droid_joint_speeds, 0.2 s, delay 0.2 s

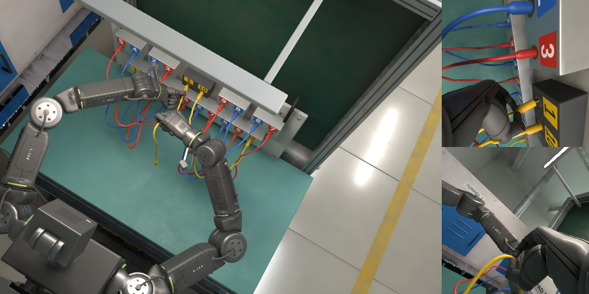R joints 75 34 -48 95 117 -48 -30, 528 6 395, 10 73 -68, 15 67 73, 0, tips 16 30 90, 16 44 92, 5 38 53, -9 36 47, -18 35 42. L joints 109 19 -113 65 -63 43 -20, 710 9 269, 58 -78 -23, 0 -28 96, 0, tips 15 -31 90, 16 -44 92, 6 -38 52, -9 -36 47, -18 -35 43. Torso joints 661. Base. Camera 16 -312 1710, 38 8 -92, 49 -86 13

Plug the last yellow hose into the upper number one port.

[0.00, -0.02, 0.00, -0.04, 0.01, -0.01, -0.02, 0.99, 0.000, 0.000, 0.000, 0.000, 0.000, 0.000, 0.000, 0.000, 0.000, 0.000, 0.000, 0.000, 0.000, 0.000, 0.000, -0.12, -0.14, 0.10, -0.35, 0.08, 0.11, -0.21, 1.00, 0.000, 0.000, 0.000, 0.000, 0.000, 0.000, 0.000, 0.000, 0.000, 0.000, 0.000, 0.000, 0.000, 0.000, 0.000, 0.000, 0.000, 0.000, 0.00]
